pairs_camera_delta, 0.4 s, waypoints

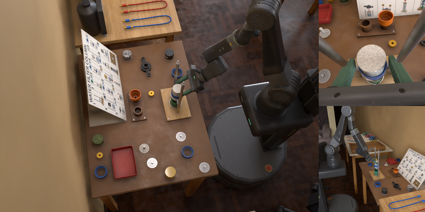R 100 -84 1518, -74 41 54, -19 -89 42, 61. Base. Camera 1499, 3 -43 -90

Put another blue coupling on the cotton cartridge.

position x=+39 y=-36 z=+5 rotation rx=-0.1 ry=+0.2 rz=+0.4 grip=+12 | base forward=+0 left=+0 turn_left=+0.0
